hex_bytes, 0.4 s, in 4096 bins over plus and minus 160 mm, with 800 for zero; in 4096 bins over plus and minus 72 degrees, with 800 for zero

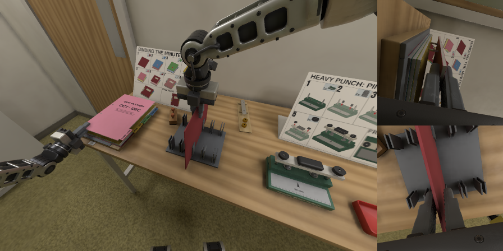R 30 295 354, 5 99 14, 94 0 -34, 12. L -464 433 431, 26 0 96, 0 -100 0, 5. Base. Camera 492, 0 71 71, 100 0 0

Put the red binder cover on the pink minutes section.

800804812800800800FFF80680080D800800800FF3800800800
